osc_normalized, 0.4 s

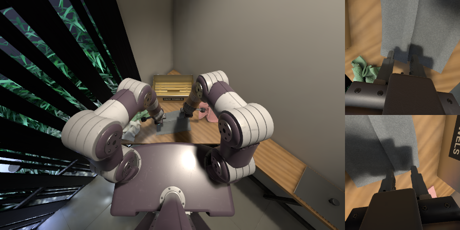R 426 -93 862, 27 3 -96, 96 9 27, 34. L 381 90 860, 27 2 -96, -96 -9 -27, 34. Base. Head 0 63. Camera 5 0 1662, 45 0 -89, 0 -100 0

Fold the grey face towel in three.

[-0.243, -0.036, 0.061, -0.016, 0.194, 0.001, 0.05, -0.188, 0.011, 0.071, -0.020, 0.192, -0.002, 0.04, 0.000, 0.000, 0.000, 0.000, 0.000]
